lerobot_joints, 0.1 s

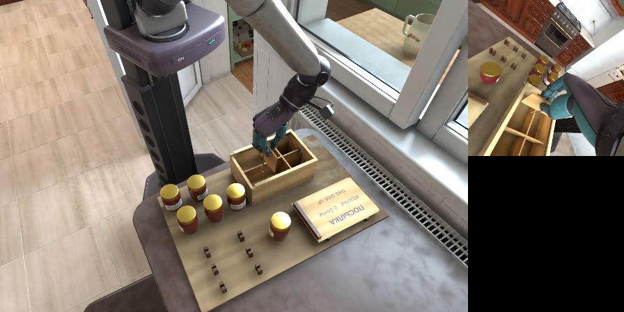R joints 14 62 36 99 115 -78 -9, 461 -17 173, -2 -4 -100, -37 -93 5, 0, tips 15 39 124, 24 53 126, 6 54 125, -10 38 59, -21 38 54. Torso joints 819. Base. Camera 792 -482 817, -46 46 -76, 74 68 -4
{"j1.pos": 14.1, "j2.pos": 62.3, "j3.pos": 36.2, "j4.pos": 98.7, "j5.pos": 114.6, "j6.pos": -78.0, "j7.pos": -9.3, "grip.pos": 0, "thumb_x.pos": 14.8, "thumb_y.pos": 39.1, "thumb_z.pos": 123.8, "index_x.pos": 24.1, "index_y.pos": 52.8, "index_z.pos": 125.7, "middle_x.pos": 6.5, "middle_y.pos": 53.6, "middle_z.pos": 124.7, "ring_x.pos": -9.7, "ring_y.pos": 38.1, "ring_z.pos": 58.9, "little_x.pos": -20.9, "little_y.pos": 37.9, "little_z.pos": 53.8, "t1.pos": 819.0, "forward.pos": 0.0, "left.pos": 0.0, "turn_left.pos": 0.0}

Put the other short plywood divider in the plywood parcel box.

{"j1.pos": 13.8, "j2.pos": 63.2, "j3.pos": 35.9, "j4.pos": 97.4, "j5.pos": 115.4, "j6.pos": -78.8, "j7.pos": -8.9, "grip.pos": 0, "thumb_x.pos": 16.8, "thumb_y.pos": 54.1, "thumb_z.pos": 118.1, "index_x.pos": 22.0, "index_y.pos": 44.7, "index_z.pos": 122.6, "middle_x.pos": 6.1, "middle_y.pos": 46.5, "middle_z.pos": 121.4, "ring_x.pos": -9.9, "ring_y.pos": 38.0, "ring_z.pos": 58.5, "little_x.pos": -20.4, "little_y.pos": 37.9, "little_z.pos": 54.1, "t1.pos": 819.0, "forward.pos": 0.1, "left.pos": 0.0, "turn_left.pos": 0.0}
